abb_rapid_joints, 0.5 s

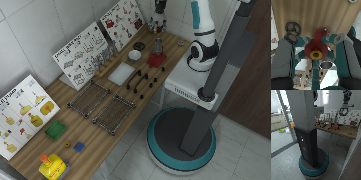R joints 32 28 112 0 40 -169, 480 -264 986, 1 -1 -100, -74 67 -1, 54, tips 0 -34 147, 34 -11 146, 21 29 146, -21 28 146, -32 -11 146. Torso joints 761. Base. Camera -117 936 2093, 32 -48 -82, -83 -56 1
MoveAbsJ [32.1,28.2,111.5,-0.4,39.7,-169.4], vmax, fine, tool0;
g_MoveTo 54.2;
Set_thumb [0.0,-34.0,146.5];
Set_index [33.6,-11.3,146.1];
Set_middle [21.0,29.2,146.3];
Set_ring [-20.8,28.5,146.4];
Set_little [-32.3,-10.8,146.4];
Set_torso [761.4];
Set_base [0.0,0.0,0.0];

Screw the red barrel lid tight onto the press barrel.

MoveAbsJ [27.0,15.0,127.5,0.3,37.2,-170.8], vmax, fine, tool0;
g_MoveTo 39.7;
Set_thumb [0.0,-22.9,141.7];
Set_index [18.3,-6.4,139.7];
Set_middle [11.6,15.7,139.9];
Set_ring [-11.2,15.1,140.0];
Set_little [-16.2,-5.1,139.7];
Set_base [0.1,0.1,0.0];
